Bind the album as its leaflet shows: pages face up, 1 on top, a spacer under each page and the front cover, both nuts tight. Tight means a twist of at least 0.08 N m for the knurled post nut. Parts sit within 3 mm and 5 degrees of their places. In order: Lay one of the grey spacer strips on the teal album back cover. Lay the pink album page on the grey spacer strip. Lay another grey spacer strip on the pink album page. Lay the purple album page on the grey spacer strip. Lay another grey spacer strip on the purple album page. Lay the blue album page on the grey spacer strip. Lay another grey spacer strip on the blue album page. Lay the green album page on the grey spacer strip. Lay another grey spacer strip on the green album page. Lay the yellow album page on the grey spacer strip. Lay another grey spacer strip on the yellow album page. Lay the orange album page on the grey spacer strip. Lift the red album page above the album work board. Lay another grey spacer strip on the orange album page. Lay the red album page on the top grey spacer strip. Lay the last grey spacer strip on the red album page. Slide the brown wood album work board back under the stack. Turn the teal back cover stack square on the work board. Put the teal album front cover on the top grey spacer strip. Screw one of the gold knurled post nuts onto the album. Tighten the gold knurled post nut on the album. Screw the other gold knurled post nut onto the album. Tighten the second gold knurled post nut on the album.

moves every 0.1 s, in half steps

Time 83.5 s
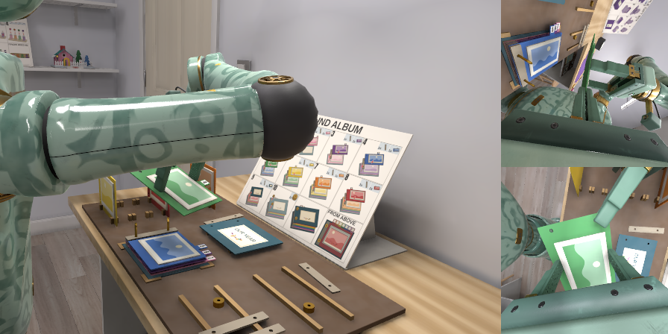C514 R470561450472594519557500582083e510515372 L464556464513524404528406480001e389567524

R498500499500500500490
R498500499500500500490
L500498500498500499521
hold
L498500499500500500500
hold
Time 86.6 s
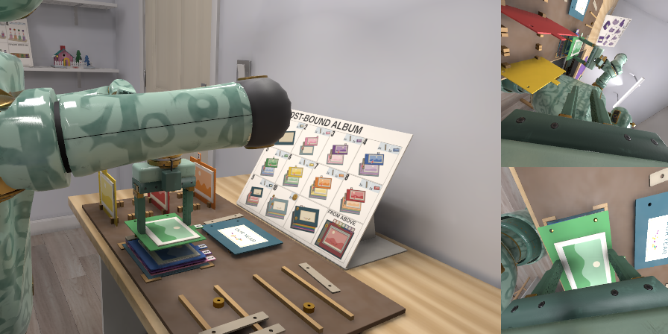C514 R465584448501600498584500554083e505516390 L428545517532524408531406486022e347543534

R501510498
hold
R498502499
hold
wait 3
R500514500 L493502500510506490500
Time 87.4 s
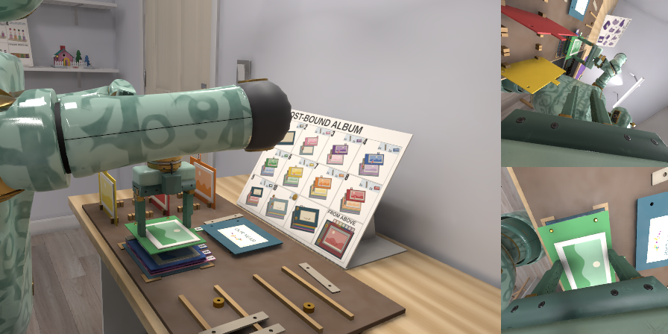C514 R465585448501600499584500554083e505517390 L428545517532524408531406486022e347543534

R500528500 L487508500517512480500
R500530500 L486510502521514476500
R500522500 L486510502522516474500
R498510499 L484510501522516474500
R498502499500500500510 L484510501522516474500
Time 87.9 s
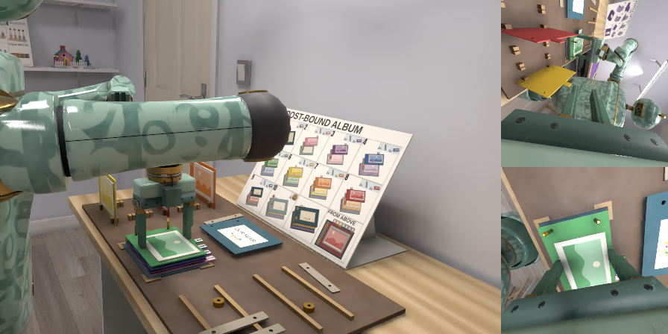C514 R465591448501600498584500554083e505521390 L425547518527533410510406468022e346542534

R498498499500500500509 L484510501522516474500
R501496498 L486510502522516474500
R511478496 L486510502521516476500
R527458490500502500500 L486510502519516474500
R555448484500504500500e515472454 L486510502522516474500
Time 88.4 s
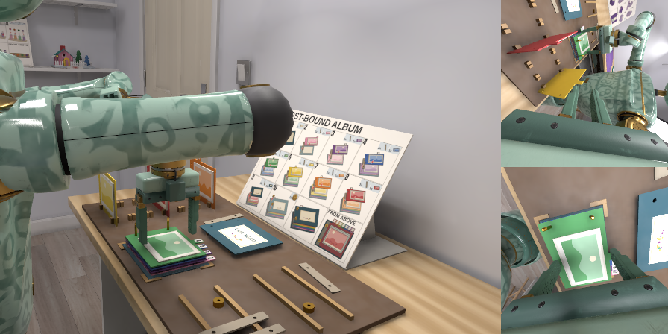C514 R466588447501600498584500554092e506518388 L421550518524544414482415451022e344538534

R580450477500504500460 L486510502522516474500
R595462474500504500460 L488510503522516474500
R600474473500504500478 L488510503521516476500
R605486474501506498500 L488510503521514476500
R606494472501506498500 L488508503522516474500
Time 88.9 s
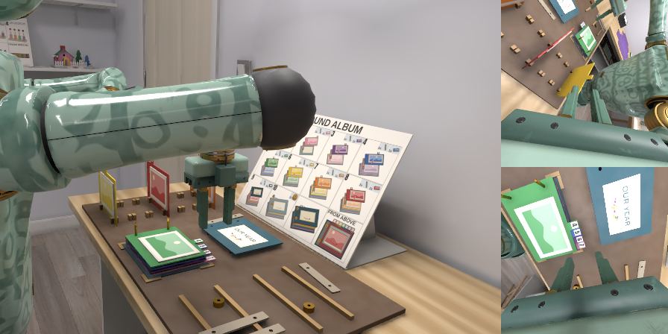C514 R493578441500600499587500550040e510513371 L417553519524556421452436440022e339532533

R607498471500504500500 L488508503522516474500
R606500472500504500500 L488508503522516474500
R603504473501506498500 L486508505519514474500
R603512473 L486510505519514474500
R599524472500504500500 L488510503522514474500
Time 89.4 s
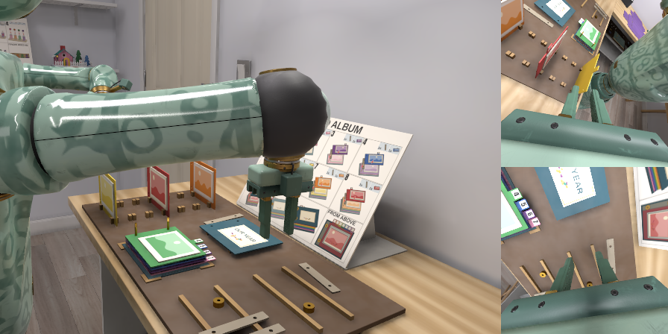C514 R521579433500600500589500546040e511513362 L414556520528564429431463438022e332518530

R592534474500504500500 L489508504522516474500
R572532481500504497500 L489508504522516474500
R550526487 L486508505521514476500
R525514494 L488506503520514477500
L490506503518512479500
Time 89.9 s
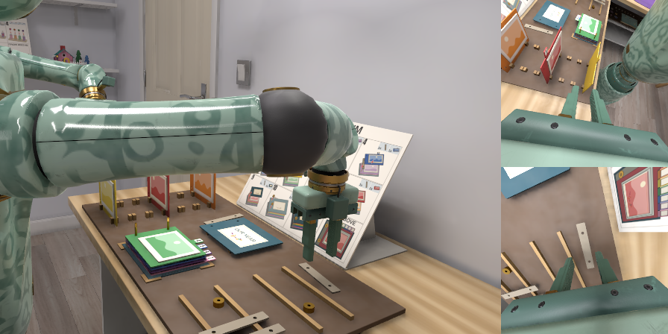C514 R538586428500600499590500544040e511518362 L411559522535570438417493445022e327507525

L493504502510508487500
hold
L500500500500500500500
hold
hold
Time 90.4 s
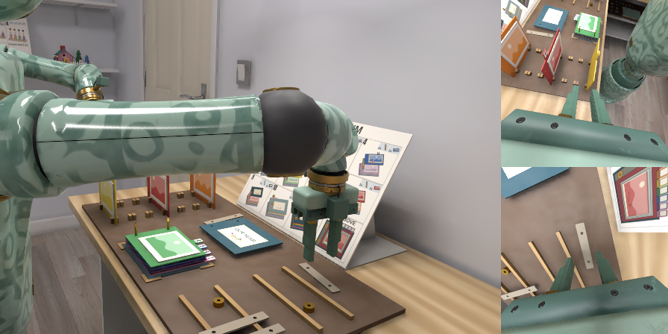C514 R538586429501600499590500544040e511518362 L411559522537571440415500447022e326506523

R500518503502502501484 L498508483
R501538506 L495520466
R500544503499500502500 L496530455
R502536501 L499538452498500499500
R500530500 L506540455
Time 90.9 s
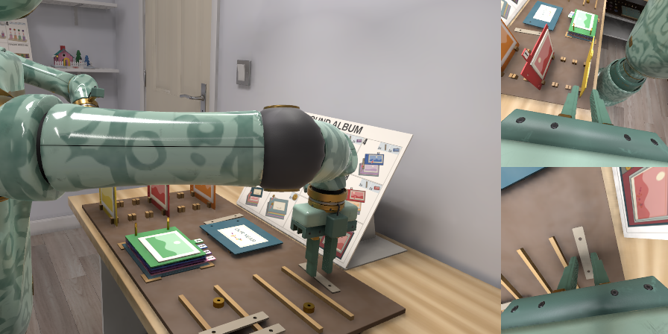C514 R539596430499600499590501543024e512523365 L410567512538570439415500447022e325505522

R500522500 L513536462
R500512500 L514530471
L513522480
R498502499 L507512490
hold
